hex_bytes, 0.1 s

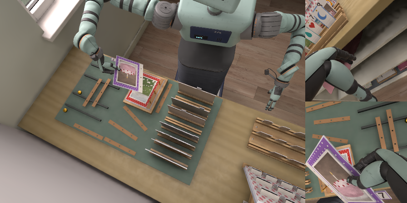R -257 856 516, 86 51 -7, -51 82 -24, 0, tips 13 32 104, 17 45 105, 3 45 105. L 520 1111 430, 0 100 1, 26 -1 96, 81, tips 13 10 103, 18 -89 104, 3 -90 105. Base. Camera 1832, -10 92 37, 99 10 0

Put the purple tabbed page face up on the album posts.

7C686281E87989688EFFF800800800800800800800800800800800800800800800000800800800800800800800800800800800800
